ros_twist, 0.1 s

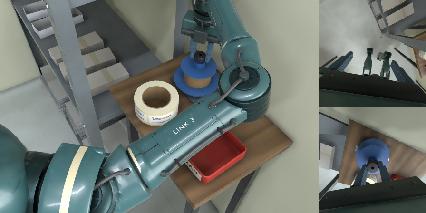R 532 -381 116, 0 0 -100, -23 -97 0, 33. L 388 152 268, 0 0 -100, 0 -100 0, 110. Base. Camera -138 -362 712, 62 9 -78, 15 -99 1

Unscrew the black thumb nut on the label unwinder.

right_twist: {linear: {x: 0.000, y: 0.000, z: 0.000}, angular: {x: -0.01, y: -0.01, z: 0.29}}
right_gripper: {position: 0.048}
left_twist: {linear: {x: 0.000, y: 0.000, z: 0.000}, angular: {x: 0.00, y: 0.00, z: 0.00}}
left_gripper: {position: 0.110}
cmd_vel: {linear: {x: 0.000, y: 0.000}, angular: {z: 0.00}}
